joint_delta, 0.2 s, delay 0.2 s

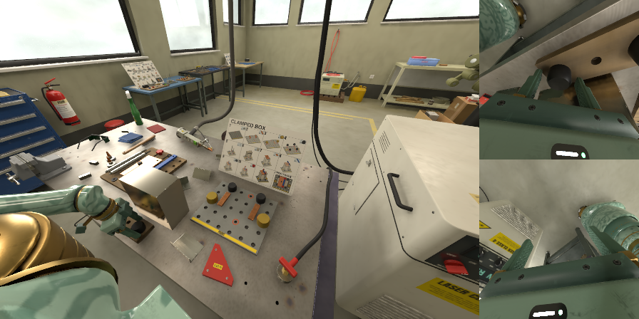R joints 49 120 -52 129 -101 84 -75, 267 -480 252, -1 0 -100, -91 42 1, 110. L joints 98 119 -129 105 -92 46 107, 214 553 39, 28 -19 -94, 57 82 0, 64. Torso joints 306. Base. Head 33 37. Camera 151 48 606, 67 44 -60, 55 -84 0

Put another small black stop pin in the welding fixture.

L499502500503497497508469 B500500500
